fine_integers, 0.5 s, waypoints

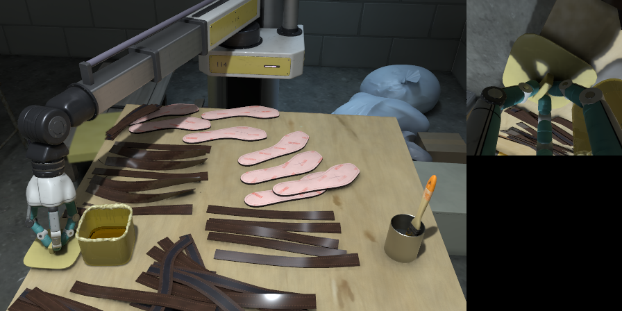R 895 -299 29, 31 0 -95, 0 100 0, 12, tips 0 -16 146, 11 7 145, -10 7 146. Camera 1518 137 704, -82 -9 -57, -10 99 0
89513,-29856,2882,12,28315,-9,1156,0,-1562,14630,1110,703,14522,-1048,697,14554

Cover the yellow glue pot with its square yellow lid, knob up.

89545,-30351,3261,-5,27827,-120,0,0,-204,13963,105,-175,13949,-57,-275,13867
